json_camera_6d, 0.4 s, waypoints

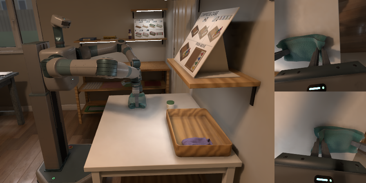R -2 97 1441, 5 84 54, 1 -54 84, 10. L 0 31 1622, 5 99 11, 2 -11 99, 12. Base. Camera 594, -3 -94 -33
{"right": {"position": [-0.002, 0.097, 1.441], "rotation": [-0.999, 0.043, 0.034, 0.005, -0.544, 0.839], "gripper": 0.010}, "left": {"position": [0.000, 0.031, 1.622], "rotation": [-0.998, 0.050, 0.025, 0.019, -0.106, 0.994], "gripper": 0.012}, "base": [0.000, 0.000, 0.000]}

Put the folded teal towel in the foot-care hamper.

{"right": {"position": [0.013, 0.031, 1.420], "rotation": [-0.973, 0.208, 0.103, -0.002, -0.453, 0.892], "gripper": 0.007}, "left": {"position": [0.013, -0.031, 1.597], "rotation": [-0.973, 0.220, 0.071, 0.022, -0.217, 0.976], "gripper": 0.008}, "base": [0.000, 0.000, 0.000]}
